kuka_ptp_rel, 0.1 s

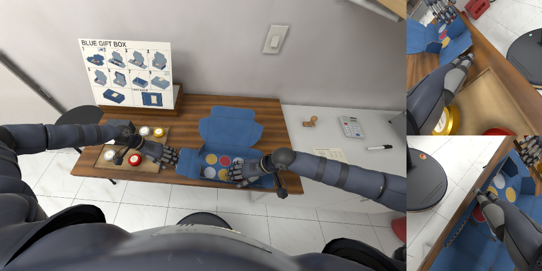R joints 45 55 -86 116 57 -53 -30, 349 -179 882, 9 -29 -95, -2 96 -29, 30, tips 58 103 74, 27 144 97, 4 153 103, -18 145 97, -40 122 85. L joints 63 60 -109 94 117 -35 -84, 389 261 853, 0 5 -100, 3 100 5, 31, tips 55 -104 75, 27 -144 97, 4 -156 99, -18 -145 98, -40 -124 84. Torso joints 847. Base. Head 7 57. Camera 118 9 1545, 54 6 -84, 11 -99 0

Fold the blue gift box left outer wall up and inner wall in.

R: PTP_REL {A1 -0.02, A2 0.08, A3 0.00, A4 0.00, A5 0.04, A6 0.08, A7 -0.08}
R: GRIP(14.6)
L: PTP_REL {A1 0.59, A2 0.28, A3 -0.18, A4 0.90, A5 -0.73, A6 -0.06, A7 1.12}
L: GRIP(31.3)
L: SET_middle({middle_x 0.9, middle_y 0.5, middle_z -0.1})
